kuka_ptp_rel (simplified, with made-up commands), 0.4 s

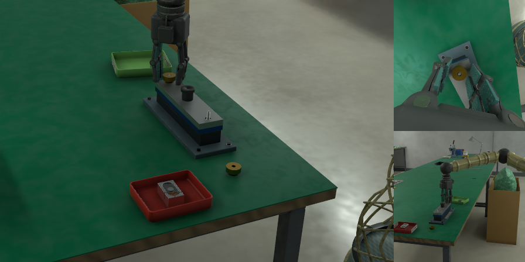R joints 108 33 71 91 105 81 -10, 814 -110 90, 0 0 -100, -90 43 0, 42. Torso joints 462. Base. Camera 1086 1313 716, -21 -86 -47, -98 21 4

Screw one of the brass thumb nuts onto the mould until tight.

PTP_REL {A1 -1.91, A2 0.52, A3 2.92, A4 0.02, A5 -1.77, A6 1.89, A7 -44.78}
